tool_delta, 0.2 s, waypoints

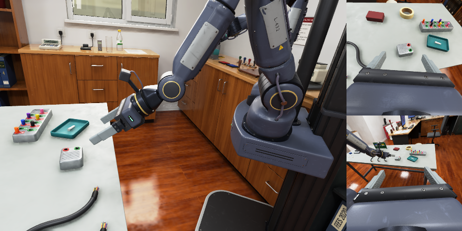R 118 64 955, -74 31 -59, -61 7 79, 110. L -172 278 507, -81 59 -4, -7 -3 100, 100. Camera 396, 4 40 91, 100 -9 0

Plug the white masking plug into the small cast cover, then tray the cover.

R500500500500500500500 L503505518508497494500
